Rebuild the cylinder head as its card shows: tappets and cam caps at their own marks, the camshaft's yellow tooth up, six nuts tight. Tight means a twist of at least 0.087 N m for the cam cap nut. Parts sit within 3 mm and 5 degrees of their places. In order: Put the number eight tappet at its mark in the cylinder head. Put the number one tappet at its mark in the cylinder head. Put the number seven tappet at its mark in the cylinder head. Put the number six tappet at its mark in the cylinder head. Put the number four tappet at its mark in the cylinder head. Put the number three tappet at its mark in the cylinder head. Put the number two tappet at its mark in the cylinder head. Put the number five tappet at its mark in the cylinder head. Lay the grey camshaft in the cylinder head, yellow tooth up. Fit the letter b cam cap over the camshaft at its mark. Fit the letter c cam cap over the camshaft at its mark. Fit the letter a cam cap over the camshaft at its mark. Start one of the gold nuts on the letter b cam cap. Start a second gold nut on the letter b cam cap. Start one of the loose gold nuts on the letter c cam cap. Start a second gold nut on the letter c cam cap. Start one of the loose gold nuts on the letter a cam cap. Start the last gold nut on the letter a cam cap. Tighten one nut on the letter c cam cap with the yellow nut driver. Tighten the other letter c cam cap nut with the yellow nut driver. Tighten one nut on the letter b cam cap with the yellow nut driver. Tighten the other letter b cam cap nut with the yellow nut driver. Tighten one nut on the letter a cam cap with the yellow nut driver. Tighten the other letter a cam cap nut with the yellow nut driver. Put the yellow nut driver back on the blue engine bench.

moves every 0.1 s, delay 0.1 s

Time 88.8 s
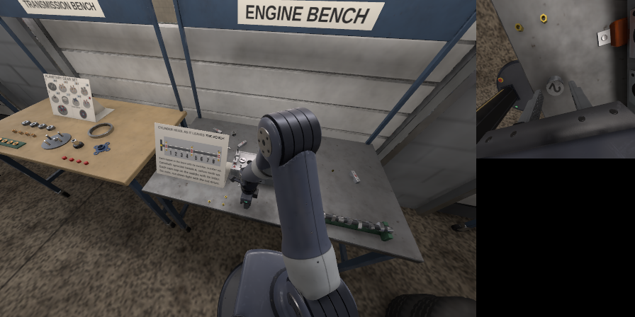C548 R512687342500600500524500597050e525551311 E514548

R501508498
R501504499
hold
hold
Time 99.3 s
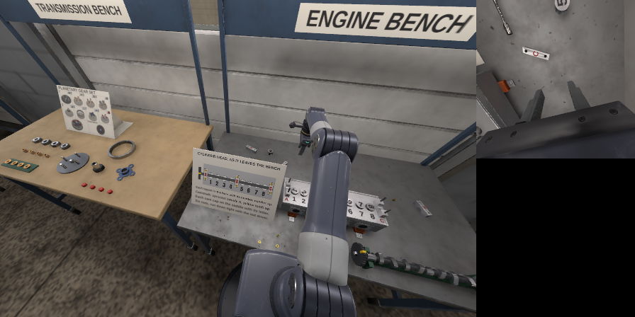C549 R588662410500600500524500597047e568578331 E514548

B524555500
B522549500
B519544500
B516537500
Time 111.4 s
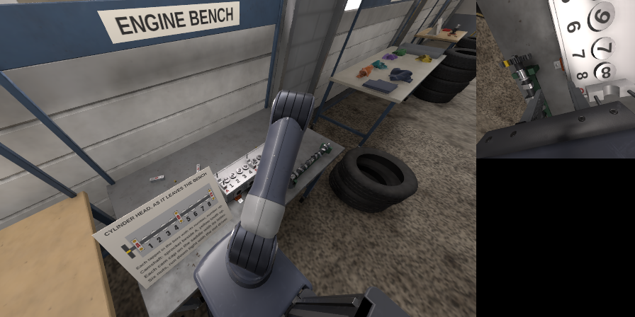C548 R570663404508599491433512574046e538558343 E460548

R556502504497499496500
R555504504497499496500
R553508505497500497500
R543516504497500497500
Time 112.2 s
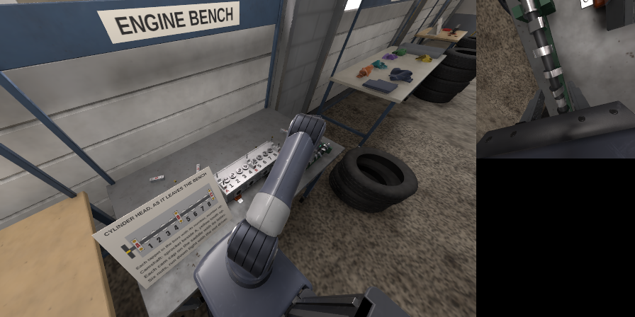C548 R600673407514598484434521572046e554578350 E460548

hold
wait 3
R498499499
hold
hold
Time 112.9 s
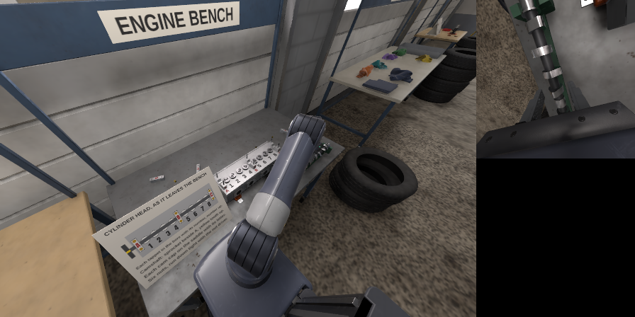C548 R600674407514598485434521572046e554578350 E460548

hold
R502511496502501501494
R504523492503501502500
R504526492502501502500
R502521496
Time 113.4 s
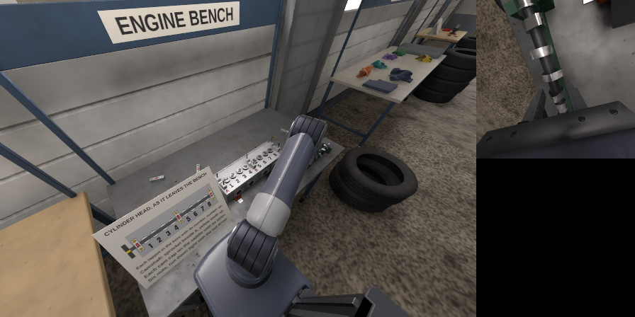C548 R601679405512598487434518573040e555580350 E460548

R501513498
R500505499
R500500499
hold
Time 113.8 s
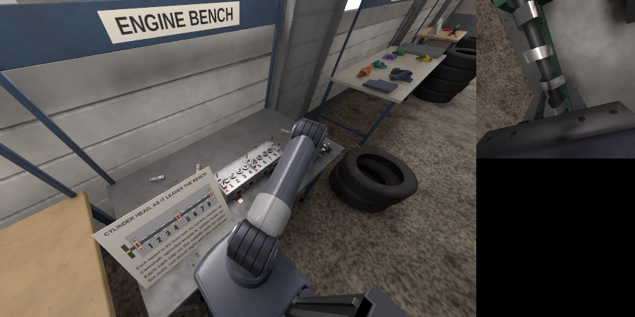C548 R602685404511599487434517574040e557583351 E460548

hold
hold
R499499499500500500460
hold
hold
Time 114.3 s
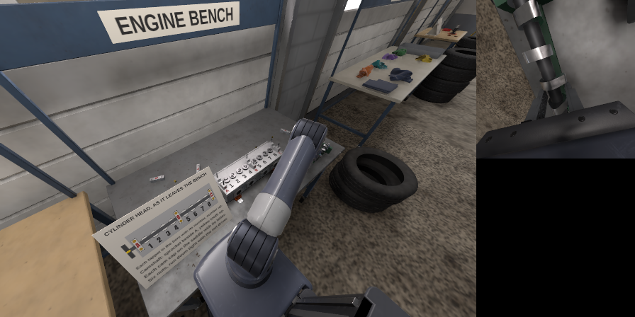C548 R602685404511599487434517574025e557583350 E460548

hold
hold
hold
R499491500
R499476500
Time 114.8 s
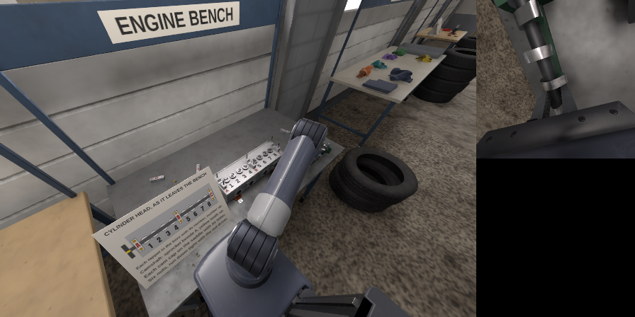C548 R602685404511598487434517573021e557583350 E460548

R499458500
R501444501
R499442500
R495438500
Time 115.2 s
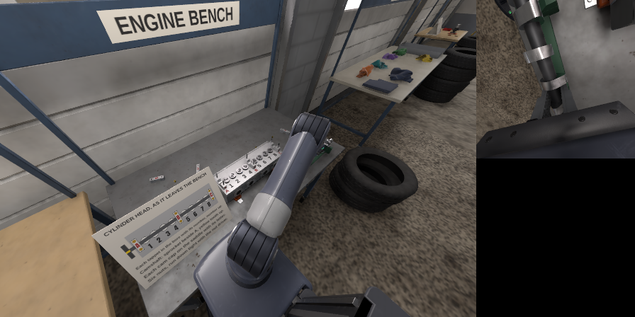C548 R601668404511599487434517573021e554573346 E460548

R488441500
R480446500
R471457499
R464464500
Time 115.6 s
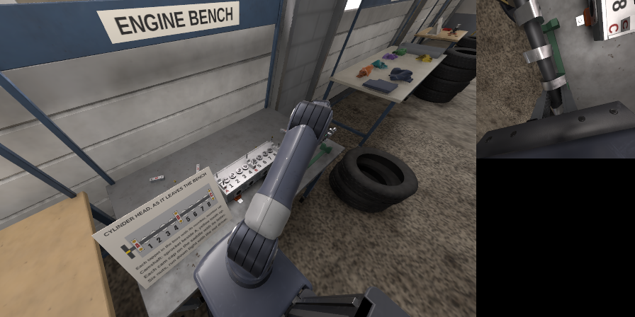C548 R593648404511599487435517574021e547561341 E460548

R457472499500499499500
R454480499
R451487498500500499500
R452491498
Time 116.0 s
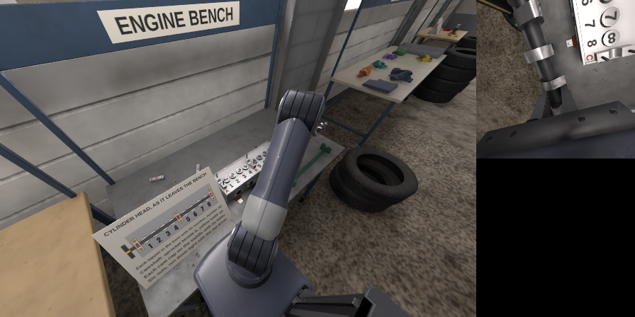C548 R574641403513598487435518574021e536552338 E460548

R452492499
R452492499
R452492498
R451492498500500499500
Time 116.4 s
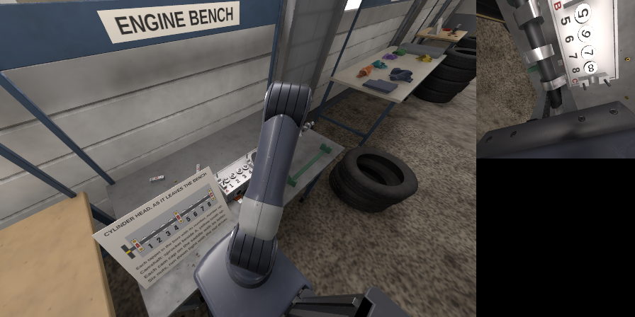C548 R554640403513598487435518574021e527547335 E460548

R451492498
R451493498
R452493498
R451492498
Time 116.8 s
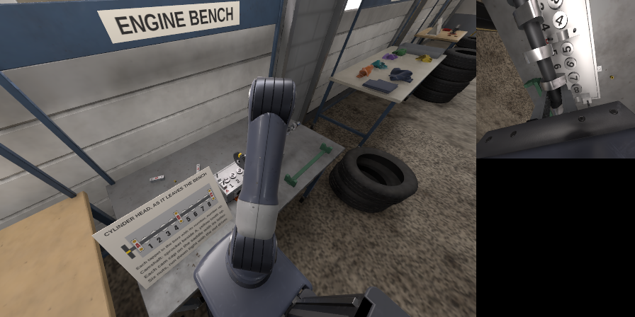C548 R533640402514598487436519574021e517544334 E460548

R452492498500500499500
R451492498
R453493498
R452493498500499500500
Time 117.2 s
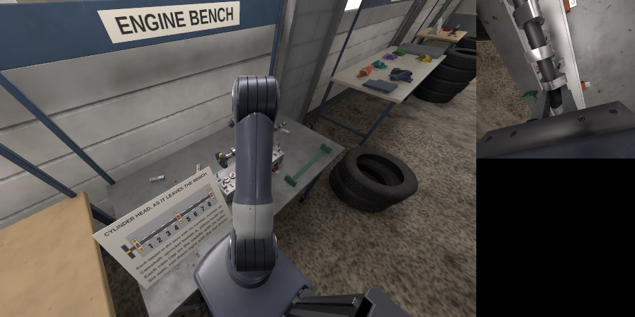C548 R512639401515598487436519575021e509544333 E460548

R456499498
R463509498
R476517498
R488519499500500500500
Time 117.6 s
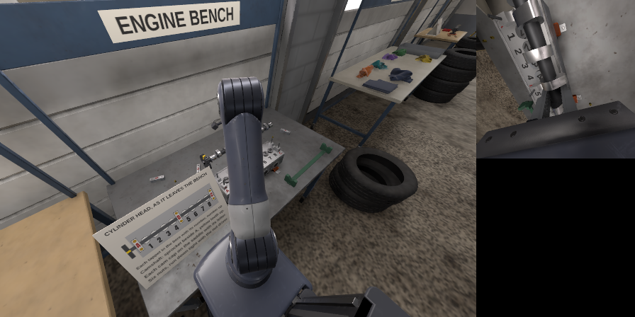C548 R497645401515598488436519574021e502546335 E460548

R496514499
R500504499
hold
hold
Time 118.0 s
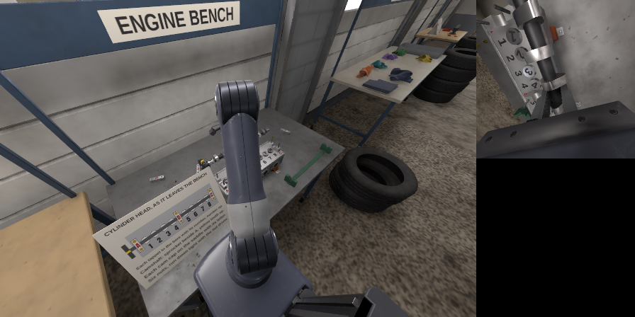C548 R495650401515598487436519574021e501548337 E460548

hold
hold
R501494499
hold
R501493499
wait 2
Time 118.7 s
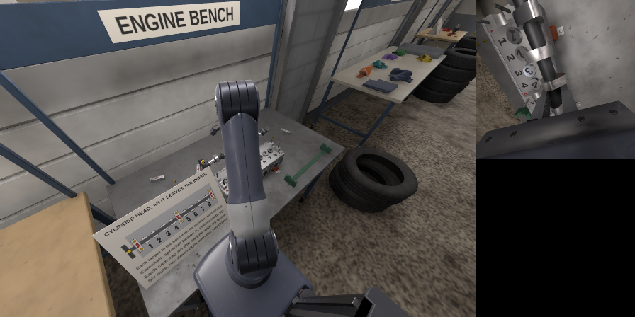C548 R496650401515598487436519574021e501548337 E460548

hold
R504494495500500499500
R508493491499500498500
R509493489
R508494490499500499500
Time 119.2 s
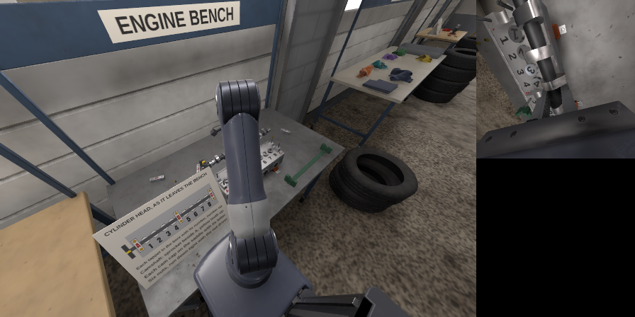C548 R498650399516598487436521574021e502546336 E460548

R508495490
R508495491
R509494491
R509495490
